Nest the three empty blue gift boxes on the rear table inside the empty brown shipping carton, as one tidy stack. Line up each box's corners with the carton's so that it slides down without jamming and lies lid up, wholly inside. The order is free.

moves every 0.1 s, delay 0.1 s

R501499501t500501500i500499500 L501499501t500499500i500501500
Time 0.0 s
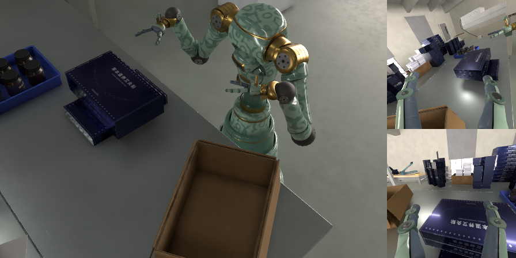C549 R458740573443507418418502557083t500451596i500549597e511792615 L532726491403507523524543587083t500550596i500451597e601779486

R498491497501501507500t500509500i500488500 L500501500500500499500t500490500i500512500
R493478491502503517500t500512500 L500503499500499496500t500488500i500512500
R490465485504506527500t500511499i500490499 L499504497500499493500t500489500i500511500
R489454481506508536500t500508499 L498505497500499492500t500492500i500510500
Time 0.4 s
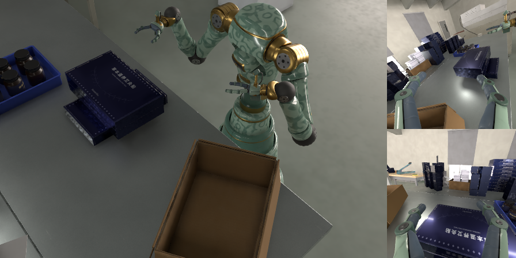C549 R455733570440499420421486559067t500461597i500538597e508791614 L532727491403511522525542587067t500539597i500462597e602778486

R493447479507510542500t500506500i500496500 L498506497500499491500t500494500i500511500
R498445479507511544500t500502501i500493500 L498507496500499490500t500495500i500509500
R506446481507512545500t500511501i500474497 L498507496500499490500t500495500i500504500
R512448482507513545500t500499500i500498500 L498506496500499491500t500494500i500503500
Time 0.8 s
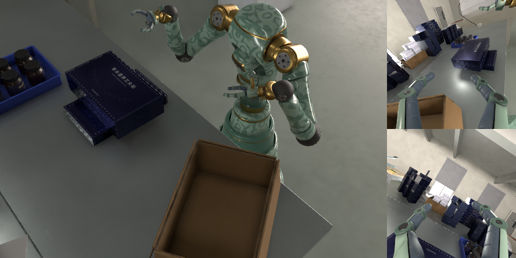C549 R453710560439468428456438565053t500467597i500531597e494784609 L530730489405525521529538588048t500532597i500473597e604774482

R518452483507514544500t500499499i500501500 L498506496500498491500t500499500i500510499
R523456484506515544500i500511500 L498507497500498490500t500486498i500528491
R528461484506516544500i500506500 L498507497500499490500t500499500i500501500
R531466485506516544500i500504500 L498506496500499491500t500501500i500491501
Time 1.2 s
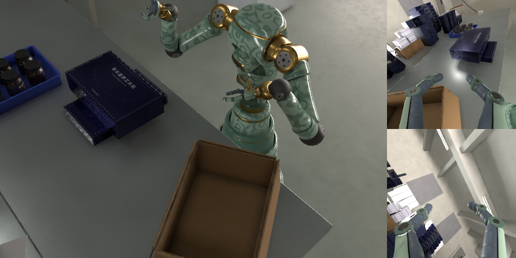C549 R463687552460435436528424559051t500468596i500530597e481772605 L529734486410540519533532589021t500522596i500490594e605767478

R534473485506516544500 L498506496500499491500t500504500
R536479485505516544500 L497506497500499490500
R535486485505516544500 L497506496500499490500
R535492485505516544500 L498507496500498491500
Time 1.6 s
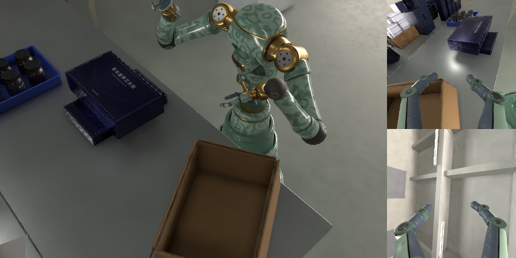C549 R477678545489424436577453542052t500468596i500531597e476764607 L528737485416551518536528589039t500526596i500476597e605763475

R534498485504516544500 L498507497500498491500
R532504485504516544500 L498506497500499490500
R528511485505516544500 L497506496500499490500
R523516486505515545500 L497507497500499491500
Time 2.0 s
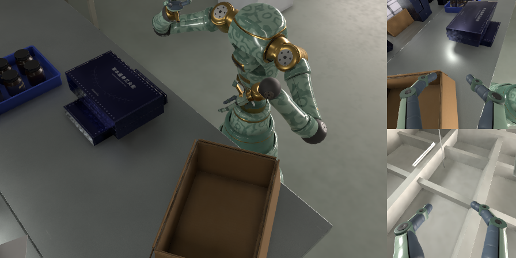C549 R492679538522432430597512518052t500468596i500531597e472752612 L526740483424563516537522590040t500525596i500475597e603759473

R518522487505514545500 L498507497500499491500
R513527488506513545500 L498506496500499491500
R506531490507513545500 L497506496500499490500
R499535492508512544500 L497507496500498490500
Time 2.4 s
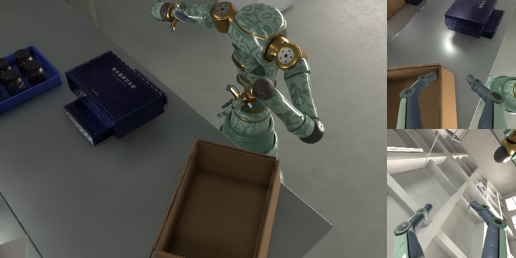C549 R499690532543462418569572503052t500468596i500531597e471739620 L525744481434573515539516591040t500525596i500475597e600756471

R491538495509511544500 L498507496500498491500
R484540499511511545500 L498506496500499491500
R477541504513510544500 L497506497500499490500
R471542509515510543500 L497507497500499490500e492491496
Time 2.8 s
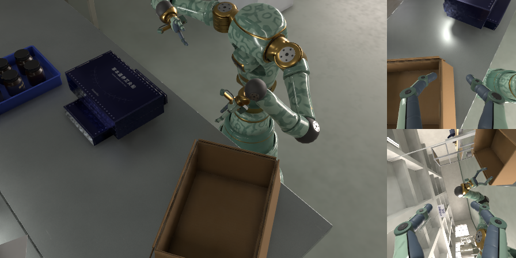C549 R493708530540505408509599510052t500468596i500531597e474731627 L524747478445582514539510592040t500525596i500475597e595754469

R466540515516509540500 L497507496500499491500e495488496
R463537520517508537500 L498507496500499491500e495488496
R462534525519507534500 L498507496500499490500e494488496
R461531529520506530500 L498507496500498490500e493488497
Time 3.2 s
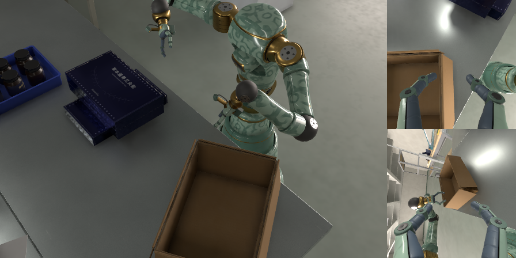C549 R475728539509549413452578539052t500468596i500531597e478729635 L522751476459590513538504592040t500525596i500475597e592748467

R462528533520506527500 L497506496500498491500e491490498
R464526536520506525500 L497507496500499491500e491490498
R466524539521506522500 L498507496500499491500e491490498
R468522541522505518500 L498507496500499491500e490490498
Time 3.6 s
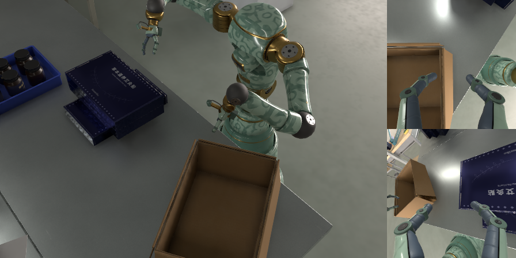C549 R459739552482569430434545560052t500468596i500531597e482729640 L521754474471595513536499593040t500525596i500475597e589744466

R471521544522505516500 L497507496501499490500e490489498
R474521547521505514500 L497507496501499490500e489490499
R482521551515503510500 L498507496500498491500e489491500
R492521554 L498507496500498491500e488491500
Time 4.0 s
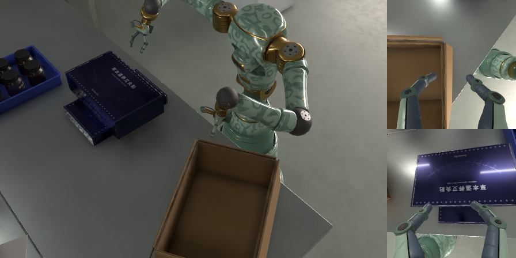C549 R446749573461581456433507574052t500468596i500531597e488729646 L520758472485598513534492594040t500526596i500475597e585740466

R499521556501500500500 L498507496500499491500e488491500
R501521556500500498500 L498507496500499491500e486492501
R501519550e533499516 L498506496500499491500e487492501
R501516540500499499500 L498505496500499493500e489493501
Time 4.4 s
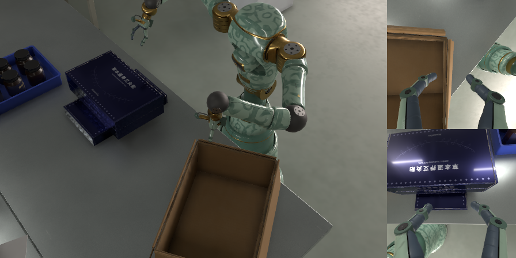C549 R445759597460582458433505574052t500468596i500531597e506727658 L518761471499599513531488594040t500526596i500475597e581736466

R501510525 L499503498500499496500e493497501
R501503511 Le497497500
hold
hold
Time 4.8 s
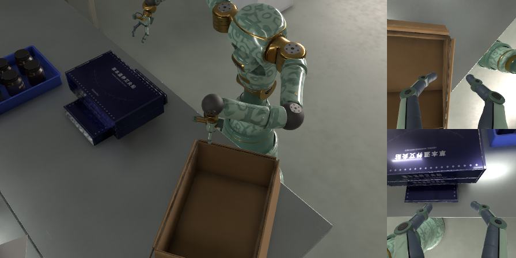C549 R445763606461582458432506573052t500468596i500531597e513728661 L518762470504599513529486595040t500526596i500475597e578734466

hold
hold
R502499499
R503498499 L502499500
hold
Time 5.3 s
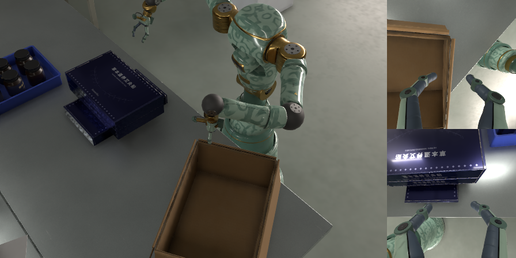C549 R445763606461582458432506573052t500468596i500531597e513728661 L518762470504599513529486595040t500526596i500475597e578734466

L502499500
hold
hold
L503517501500501500500
L504534502
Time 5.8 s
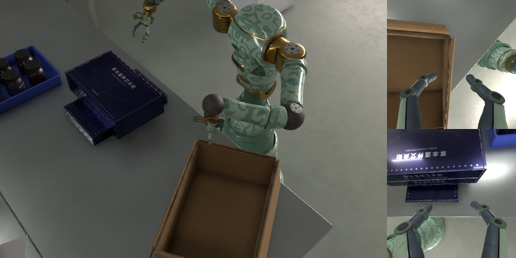C549 R445763606461582458432506573052t500468596i500531597e513728661 L518762470504599513529486595040t500526596i500475597e578734466

R501499500 L503537501
L502532501
L502519501
hold
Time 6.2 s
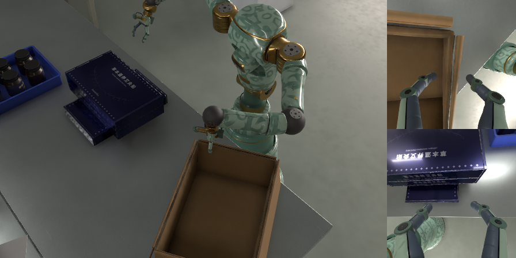C549 R445763606461582458432506573052t500468596i500531597e513728661 L519777470504599513530486594040t500526596i500475597e580740466

hold
L501499500
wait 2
Lt500495500i500505500
hold
Lt500495500i500505500
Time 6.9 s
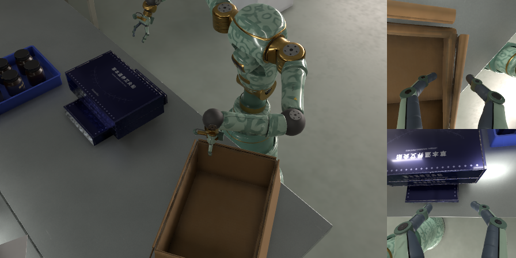C549 R445763606461582458432506573052t500468596i500531597e513728661 L519778470504599513530486594035t500523596i500477597e580741466

Lt500495500i500505500
Lt500495500i500505500
Lt500495500i500505500
Lt500495500i500505500
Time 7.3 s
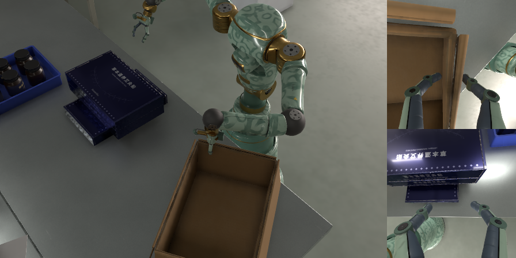C549 R445763606461582458432506573052t500468596i500531597e513728661 L519778470504599513530486594025t500518596i500482597e580741466

Lt500495500i500505500
Lt500495500i500505500
Lt500495500i500505500
Lt500496498i500505498
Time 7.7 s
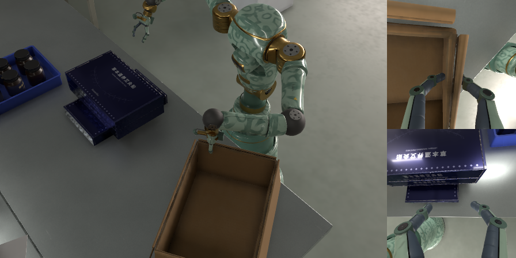C549 R445763606461582458432506573052t500468596i500531597e513728661 L519778470504599513530486594014t500512597i500487597e580741466

Lt500489495i500517492
Lt500482490i500527483
Lt500481489i500528481
L502498506t500480488i500527482
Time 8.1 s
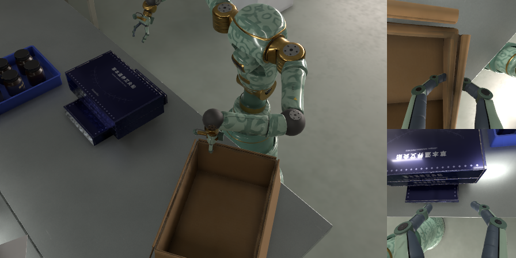C549 R445763606461582458432506573052t500468596i500531597e513728661 L519779470504599513530486594008t500509596i500491596e580741466

L503497517500501500500
L505497528
L506498538500502500500
L507498543500502500500
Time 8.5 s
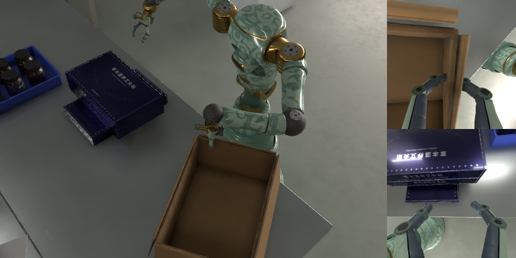C549 R445763606461582458432506573052t500468596i500531597e513728661 L520778477504599513531486594007t500509595i500491595e581741466

L507499544500502500500
L507499544500502500500
L507498544500502500500
L507498544
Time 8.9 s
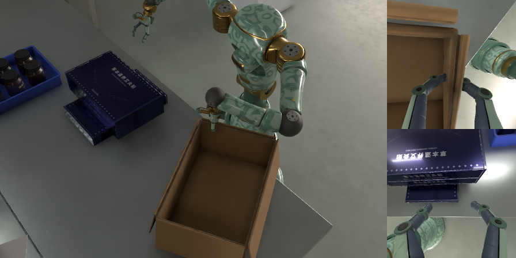C549 R445763606461582458432506573052t500468596i500531597e513728661 L523778499505599513534486593007t500509595i500491596e577743467

L507499544500501500500
L507499544500502500500
L507499544501502500500
L507500539501502500500
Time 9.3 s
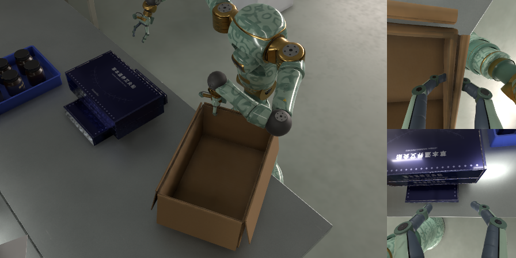C549 R445763606461582458432506573052t500468596i500531597e513728661 L525778516505599512536487592007t500509595i500491596e569745469

L506501532
L504501521500501500500
hold
L502500501
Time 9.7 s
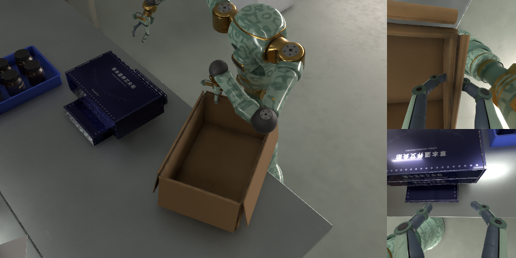C549 R445763606461582458432506573052t500468596i500531597e513728661 L527778530506599513538486591007t500509595i500491596e559747474

hold
hold
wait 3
L500499499
hold
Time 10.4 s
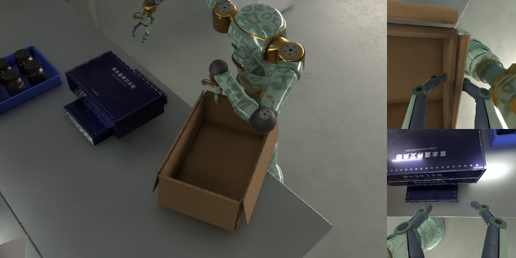C549 R445763606461582458432506573052t500468596i500531597e513728661 L527779530506599513538486591007t500509595i500491596e560747474

L501499500
hold
Lt500485492i500521488
Lt500495498i500508497
L502498500t500501500i500499500
Lt500503500i500497500
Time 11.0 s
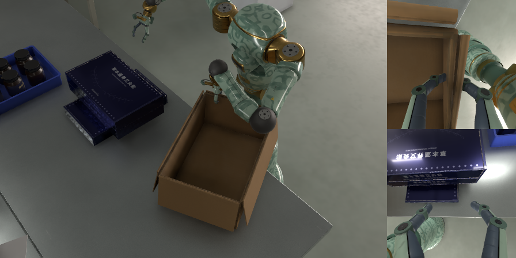C549 R445763606461582458432506573052t500468596i500531597e513728661 L527779530506599513538486591009t500510596i500490596e559747474

L501498500t500505500i500496500
L501497500t500518500i500483500
L501496500t500520501i500481501
L501494500
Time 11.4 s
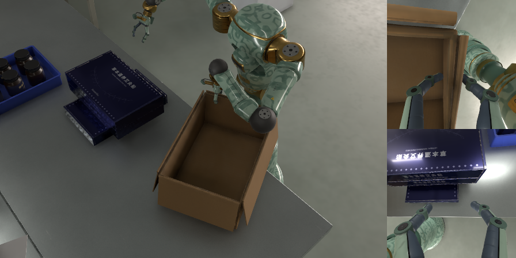C549 R445763606461582458432506573052t500468596i500531597e513728661 L527778530506599513538486591031t500522597i500480597e559746474

R501500500 L501490500t500506500
R501504500 L500474502
R502509500 L496460504500499501500e488470503
R502511500 L491468509500495505500e488468504
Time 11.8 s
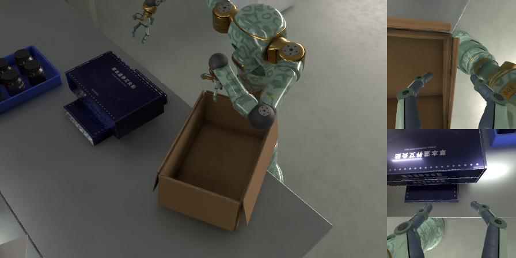C549 R445764606461582458432506573052t500468596i500531597e513728661 L526769531506599513538486591052t500532597i500469597e558743474

R501511500 L486484514499490509500e486479507
R501511500 L481495517499487510500
R501511500 L478499519499486511500
R502511500 L477500521499486512500
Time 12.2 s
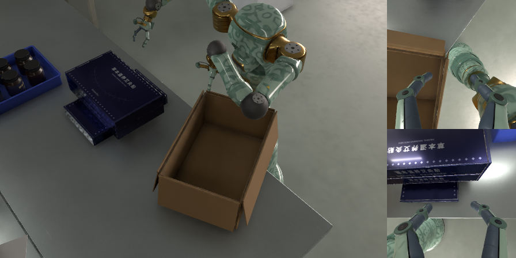C549 R445770606461582458432506573052t500468596i500531597e513728661 L518763537491599511525491597052t500532597i500469597e551733477

R502511500 L477500521499486511500
R501511499 L477503521500486511500
R501511500 L477507522499486512500
R501511500 L477513521499486512500
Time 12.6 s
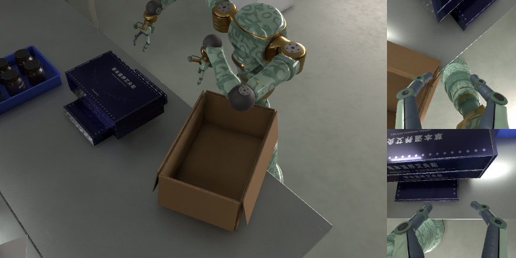C549 R445775606461582458432506573052t500468596i500531597e512727661 L507764546473596506505495600052t500532597i500469597e542732484

R501511500 L477518521499486511500
R501511499 L477521520499486511500
R502511499 L478523521499487512500
R502510500 L478524521500487512500
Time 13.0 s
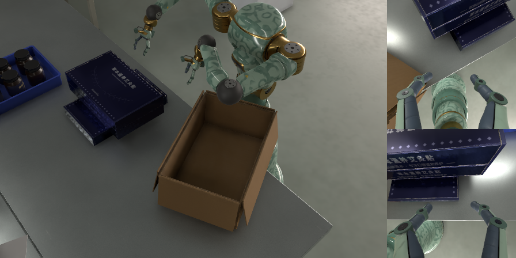C549 R445780606461582458432506573052t500468596i500531597e511728660 L496773555457590497484496599052t500532597i500469597e533735495

R501511500 L477523521500486511500
R501511500 L476523521499486511500
R501511500 L477523521499486511500
R501509500 L482519517499488510500
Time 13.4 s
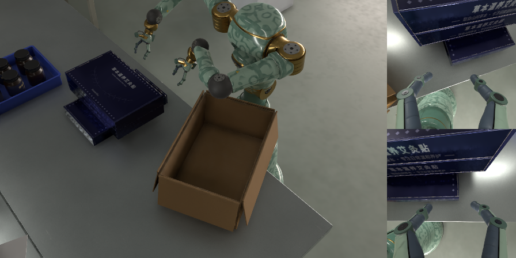C549 R445786606461582458432506573052t500468596i500531597e509728660 L483784566443580483462492592052t500532597i500469597e525743513

R501506499 L486514513499492508500
R502502499 L493507507500496504500
hold
hold
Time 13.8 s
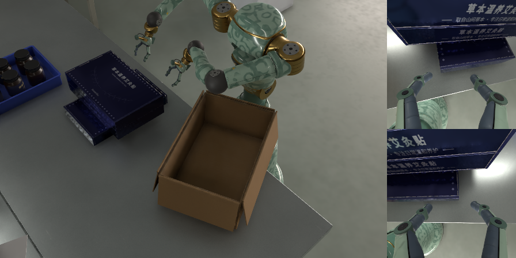C549 R445788606461582458432506573052t500468596i500531597e508728659 L479788569439576478456490589052t500532597i500469597e524746519

hold
L501499500t500493500
Lt500483500
Lt500482499
Lt500477492
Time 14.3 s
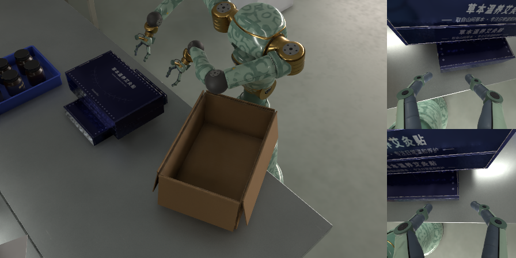C549 R445788606461582458432506573052t500468596i500531597e508728659 L479788569439576478456490589041t500521597i500469597e524746519

Lt500478489
Lt500480486
Lt500485488
Lt500488489
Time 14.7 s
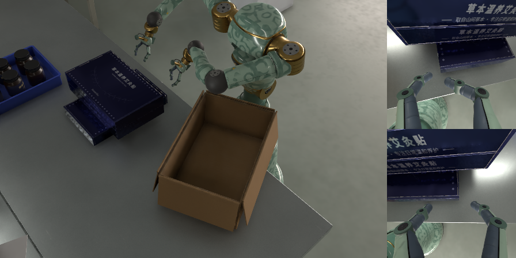C549 R445788606461582458432506573052t500468596i500531597e508728659 L479788569439576478456490589014t500494584i500469597e524746519

Lt500490491
Lt500493493
Lt500496493
hold
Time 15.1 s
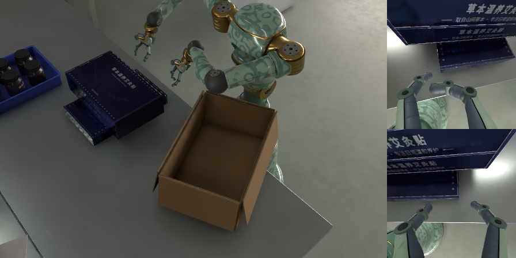C549 R445788606461582458432506573052t500468596i500531597e508728659 L479788569439576478456490589003t500482573i500469597e524746519

Rt500508500 Lt500500497
Rt500520500 Lt500501498
Rt500526498 Lt500501498
Rt500529489 Lt500500498
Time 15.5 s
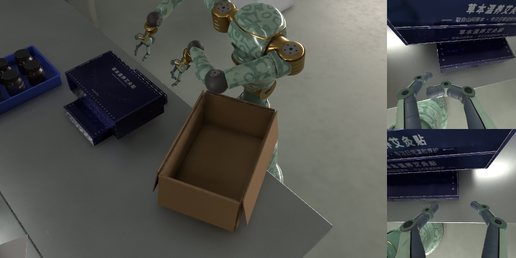C549 R445788606461582458432506573039t500481597i500531597e508728659 L479788569439576478456490589002t500482569i500469597e524746519

Rt500529478
Rt500524477
hold
hold
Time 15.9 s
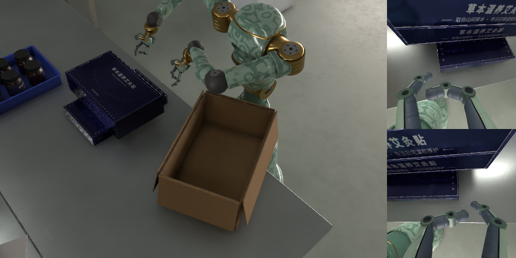C549 R445788606461582458432506573003t500518573i500531597e508728659 L479788569439576478456490589002t500481567i500469597e524746519

Rt500501497 Lt500500501
hold
Rt500500499 Lt500500501
Lt500500501
Lt500500502
R501500500 Lt500500501
L501500500
Re498499499 Le501498503
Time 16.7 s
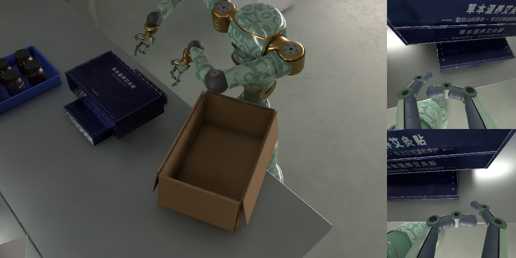C549 R445788606461582458432506573001t500519569i500531597e508728659 L479788569439576478456490589002t500481569i500469597e524746519

Re496494499 Le502494503
Re493489498 L502500500e503492504
R502501499e492487497 Le503492504
Re490485496 Le503491505
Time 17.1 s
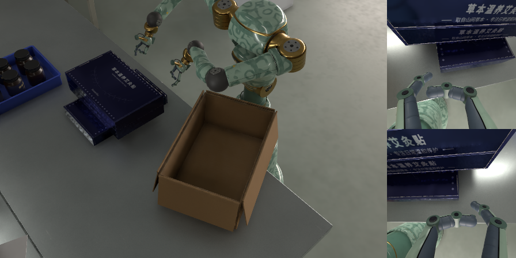C549 R445788606461582458432506573001t500519569i500531597e506724659 L479788569439576478456490589002t500481569i500469597e525743520

Re490485496 Le504490505
R501499500e490484495 Le504489506
Re489484495 Le504490506
Re490486495 Le503491505
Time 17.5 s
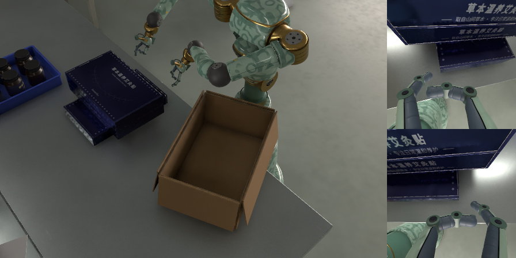C549 R445788606461582458432506573001t500519569i500531597e503719657 L479789569439576478456490589002t500481569i500469597e527739521

R502499499e491488495 L501499499e503492505
R502498499e493491496 Le502494504
Re495493497 L502498500e501496504
Le500497503
